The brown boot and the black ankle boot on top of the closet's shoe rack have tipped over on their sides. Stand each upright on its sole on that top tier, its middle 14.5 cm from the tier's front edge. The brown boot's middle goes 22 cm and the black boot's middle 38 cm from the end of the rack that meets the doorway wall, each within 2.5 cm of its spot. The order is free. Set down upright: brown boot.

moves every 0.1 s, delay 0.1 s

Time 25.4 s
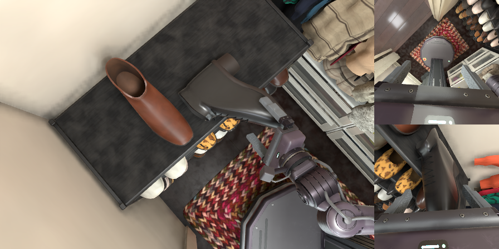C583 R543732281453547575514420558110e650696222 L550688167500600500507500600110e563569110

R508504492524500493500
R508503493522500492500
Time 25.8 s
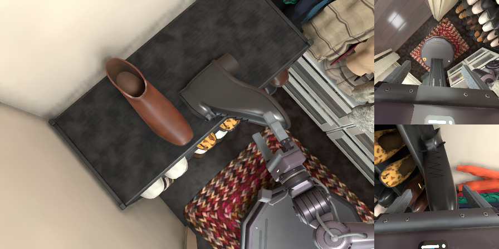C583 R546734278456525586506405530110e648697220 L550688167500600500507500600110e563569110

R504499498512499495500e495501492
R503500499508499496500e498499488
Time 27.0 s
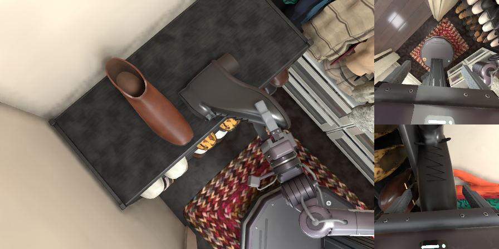C583 R543735289457508590496400508110e641701222 L550688167500600500507500600110e563569110

R498500507
hold
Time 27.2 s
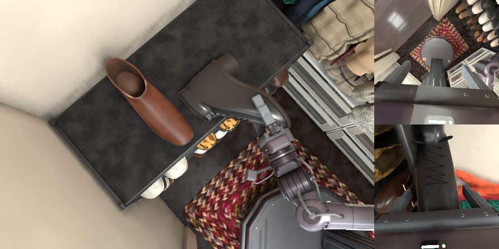C583 R541735291457509590496400508110e640701223 L550688167500600500507500600110e563569110

hold
hold
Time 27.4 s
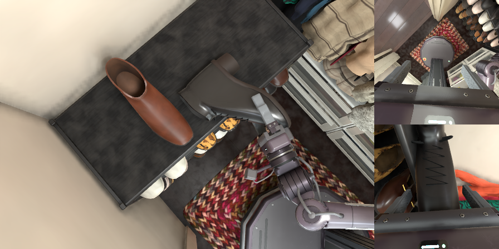C583 R541735292457509590496400508110e640701224 L550688167500600500507500600110e563569110

R501499499500500500460
R501499499500500500460
R501500499500500500460
hold
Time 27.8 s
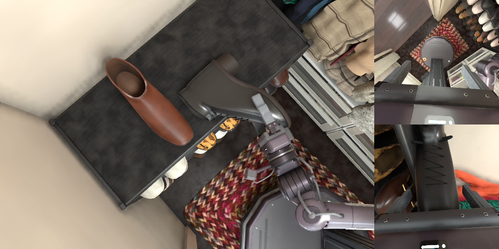C583 R541735291457509590496400508103e640701224 L550688167500600500507500600110e563569110

R501499500500500500460
R501499500500500501460
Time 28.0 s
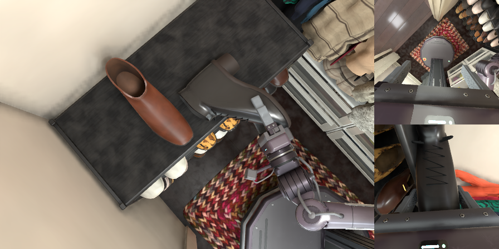C583 R541735291457508590496400508076e640701224 L550688167500600500507500600110e563569110

R501500500500500500490
R501499500500500500490
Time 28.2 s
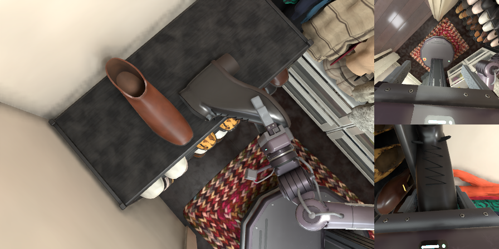C583 R541735291457509590496400508072e640701224 L550688167500600500507500600110e563569110

R501499499500500500490
R501498499500500500490
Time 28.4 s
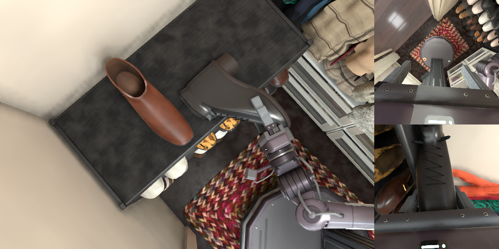C583 R542735292457509590496400508069e640701224 L550688167500600500507500600110e563569110

R500498499501500500490
R501498499501500500490
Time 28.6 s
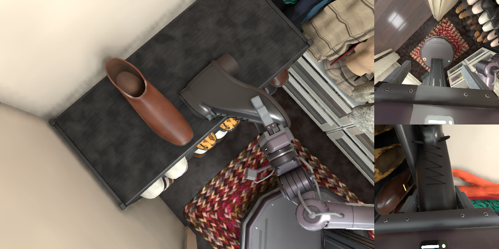C583 R542735292458509590496400508069e640701224 L550688167500600500507500600110e563569110

R501497499500500501500
R501493499497500505500
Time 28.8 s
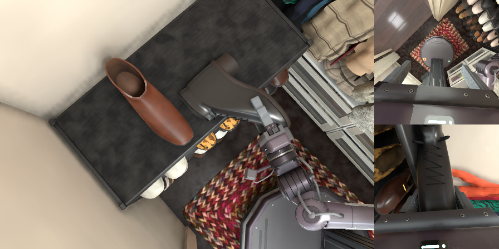C583 R541735292458509590496400508067e640701224 L550688167500600500507500600110e563569110

R500487500494501509500
R499485501491501513500
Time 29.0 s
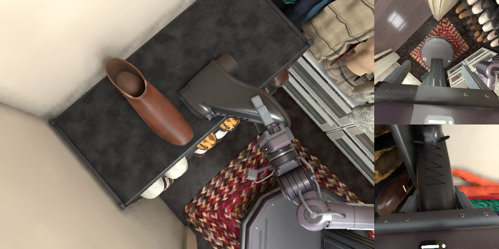C583 R541734292457510590498401510067e640701223 L550688167500600500507500600110e563569110

R497485502490501517500
R494489505488501519500
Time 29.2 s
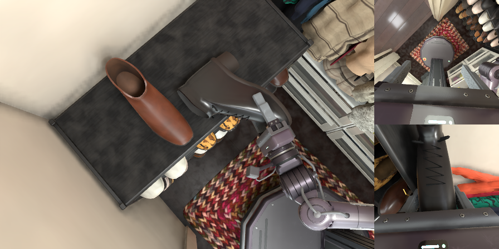C583 R541731292457514589510402520067e641701223 L550688167500600500507500600110e563569110

R490493508487501519500
R487495511487501519500
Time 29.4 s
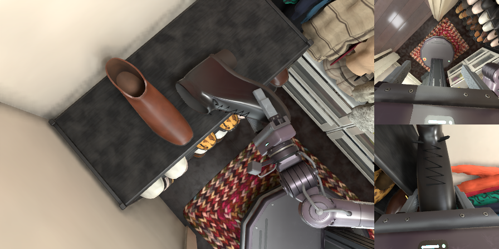C583 R539729294456517588524407529067e642700222 L551688167500600500507500600110e563569110

R484496514487500519500
R482497515486500519500
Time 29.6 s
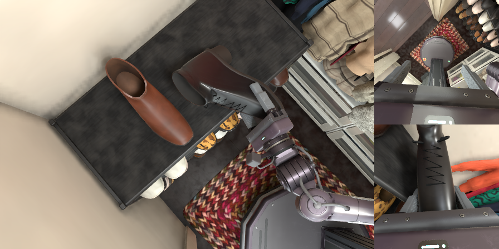C583 R535728297454519587536415538067e640701223 L550688167500600500507500600110e563569110

R482497515486501519500
R481498515487501519500
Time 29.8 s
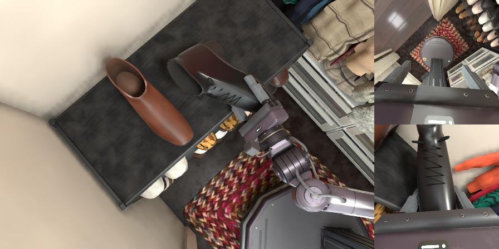C583 R531728300451523584548426547067e638702224 L550688168500600500507500600110e563569110

R480499515487500519500
R480500513486500519500
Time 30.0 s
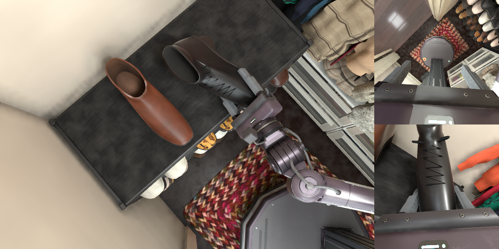C583 R527728304449524582558439554067e635703225 L550688168500600500507500600110e563569110

R481501512486501519500
R482502510487501519500
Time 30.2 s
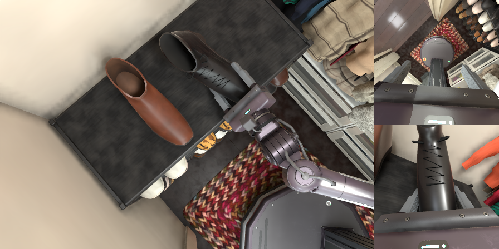C583 R522729307445526580566454560067e632704226 L550688168500600500507500600110e563569110

R484502508487501519500
R487502504488500518500
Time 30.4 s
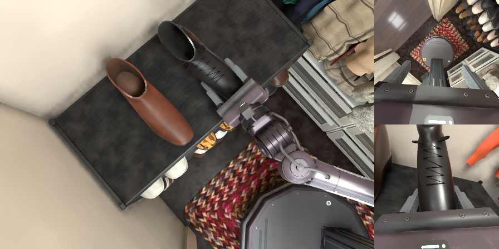C583 R518730310443527577572470563067e628705227 L550688168500600500507500600110e563569110

R490503501490500516500
R494505499491501513500
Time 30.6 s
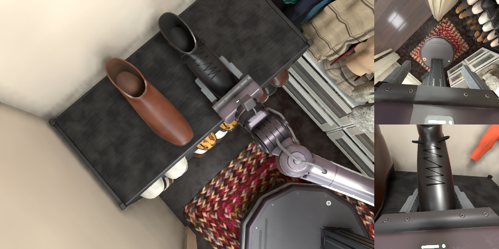C583 R515731311439526575574486565067e626706227 L550688168500600500507500600110e563568110

R496507498493500510500
R498508498497500506500
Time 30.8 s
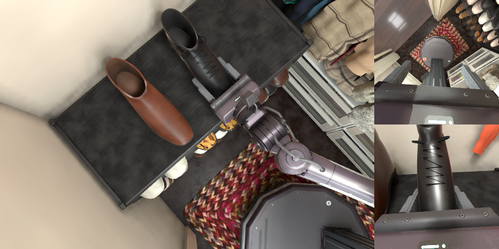C583 R513732311438526574576495565067e625706226 L550688168500600500507500600110e563568110

R500507498
R501503498
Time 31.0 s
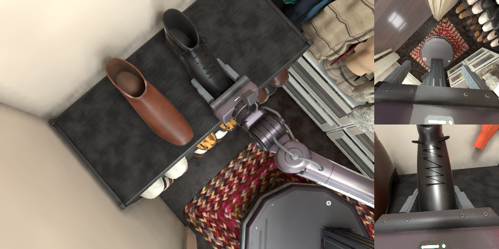C583 R513735311437526573576501565067e624706226 L550688167500600500507500600110e563568110

hold
hold
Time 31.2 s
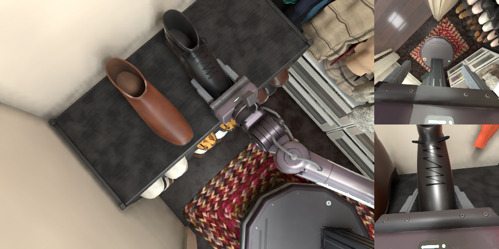C583 R513735311437525573576501565067e624706226 L550688167500600500507500600110e563568110

hold
R501499499
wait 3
R501499499500500500540
R501499499500500500540
R501499499500500500540
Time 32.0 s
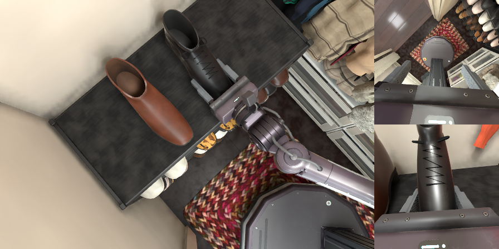C583 R513735311437526573576501565067e624706226 L550688167500600500507500600110e563569110

R501499499500500500540
R501499499500500500534
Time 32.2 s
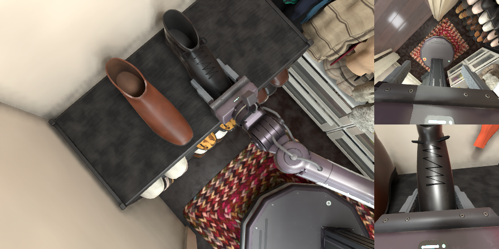C583 R513735311437526573576501565075e623706226 L550688167500600500507500600110e563569110

hold
hold
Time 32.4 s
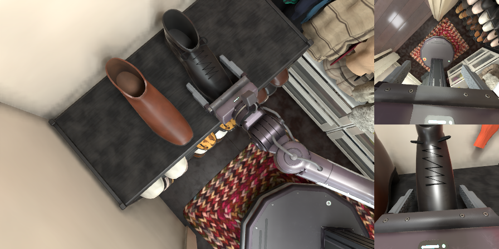C583 R513735311437526573576501565104e623706226 L550688167500600500507500600110e563569110

hold
R503497497
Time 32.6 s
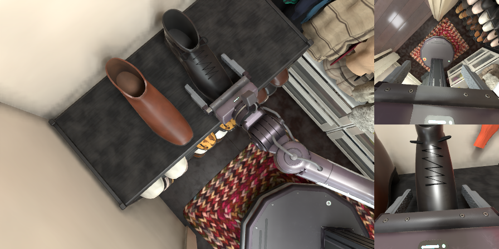C583 R513735311437526573576501565108e623706226 L550688167500600500507500600110e563569110

R507493492
R513487485
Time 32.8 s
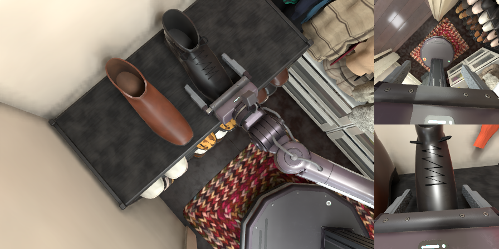C583 R513735311437526573576501565109e624706226 L550688167500600500507500600110e563569110

R518479480
R522474477
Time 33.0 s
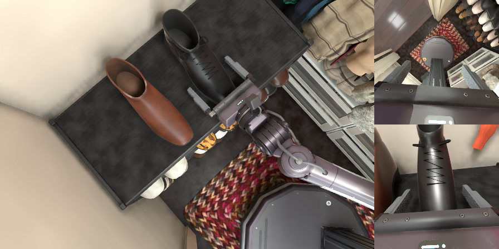C583 R515733308437526573576501565109e627705223 L550688168500600500507500600110e563569110

R526472477
R529471480e532487489
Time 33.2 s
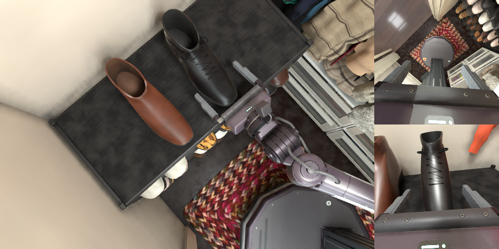C583 R520727303437526573576501565109e632703219 L551688167500600500507500600110e563569110

R532471484e537484500
R532474488e535482500
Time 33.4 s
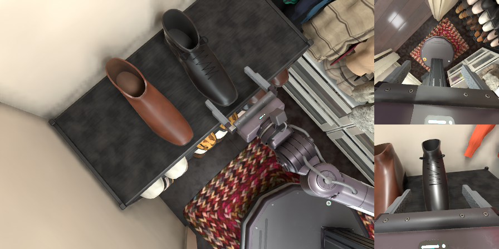C583 R526721298437526573576501565109e640700216 L551688167500600500507500600110e563569110

R529478490e529483496
R523481492e526485503
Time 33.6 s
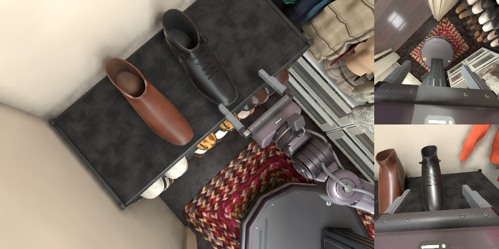C583 R533715295437526573576501565109e648696216 L551688167500600500507500600110e563568110

R518485493e522487509
R513490495e515490505
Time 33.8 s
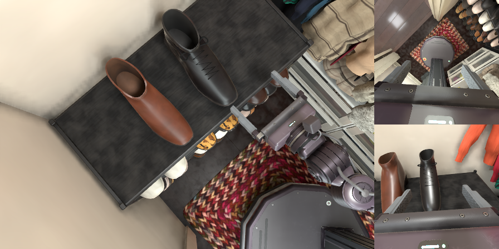C583 R539711293437526573576501565109e654693216 L551688167500600500507500600110e563569110

R507495498
hold
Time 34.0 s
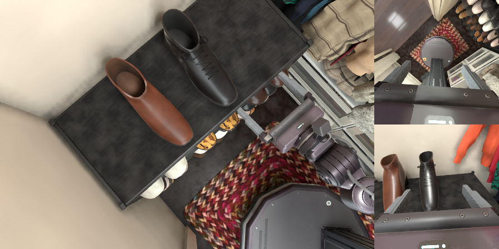C583 R542708292437526573576501565109e658690218 L551688167500600500507500600110e563569110

hold
hold
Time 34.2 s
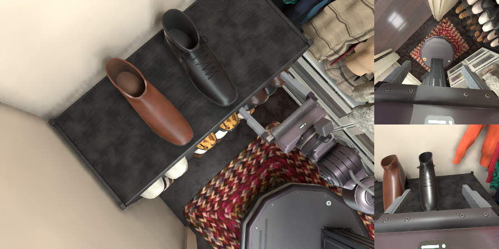C583 R542708292437526573576501565109e658690218 L551688167500600500507500600110e563569110

hold
hold
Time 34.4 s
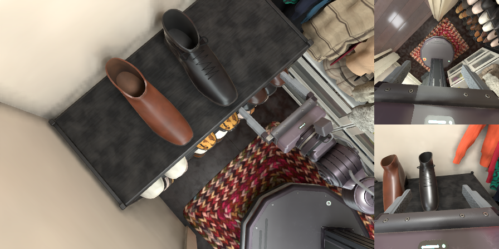C583 R542708292437526573576501565109e658690218 L550688167500600500507500600110e563569110

hold
hold
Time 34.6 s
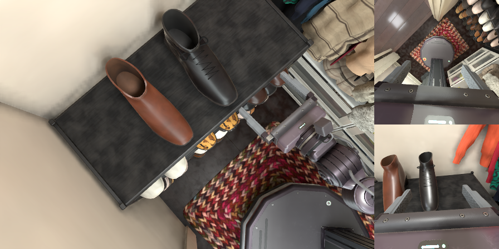C583 R542708292437526573576501565109e658690218 L550688167500600500507500600110e563569110

hold
hold
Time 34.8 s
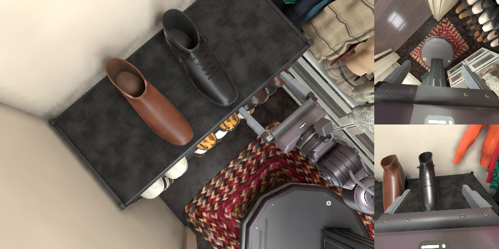C583 R542708292437526573576501565109e658690218 L551688167500600500507500600110e563569110

done
